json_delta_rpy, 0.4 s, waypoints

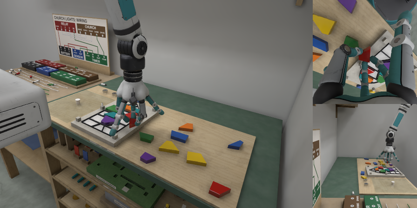R 466 -38 85, 0 -1 -100, 22 98 -1, 28, tips 0 -22 146, 104 -33 137, 13 17 146, -13 18 146, -106 -34 136. Base. Camera 20 -423 438, 75 49 -44, 57 -82 5

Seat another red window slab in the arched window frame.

{"arm": {"position": {"x": -41.0, "y": 95.1, "z": -1.8}, "rotation": {"roll": 0.4, "pitch": 0.3, "yaw": 38.7}, "grip": 0.16, "thumb": {"thumb_x": 0.0, "thumb_y": 0.9, "thumb_z": -0.8}, "index": {"index_x": 4.3, "index_y": -1.4, "index_z": -4.1}, "middle": {"middle_x": -1.3, "middle_y": -0.7, "middle_z": -0.5}, "ring": {"ring_x": 0.8, "ring_y": -0.7, "ring_z": -0.5}, "little": {"little_x": -3.9, "little_y": -1.0, "little_z": -3.6}}}
